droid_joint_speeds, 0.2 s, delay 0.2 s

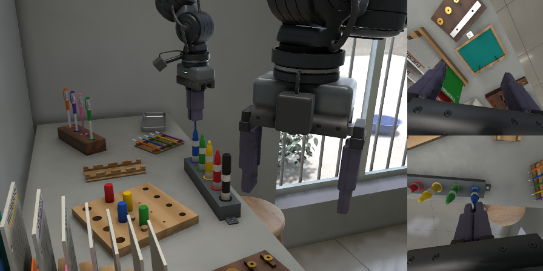R joints -30 76 -59 119 0 -41 -66, 27 -354 157, 0 0 -100, -51 -86 0, 6. L joints 15 -9 -29 77 -6 -95 36, 463 -13 239, 0 0 -100, 0 100 0, 94. Torso joints 699. Base. Camera 860 63 442, -85 -40 -34, -43 90 1

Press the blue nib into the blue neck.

[0.06, -0.19, -0.01, -0.23, -0.03, 0.06, -0.08, 1.00, 0.00, 0.00, 0.00, 0.00, 0.00, 0.00, 0.00, 0.00, 0.000, 0.000, 0.000, 0.00]
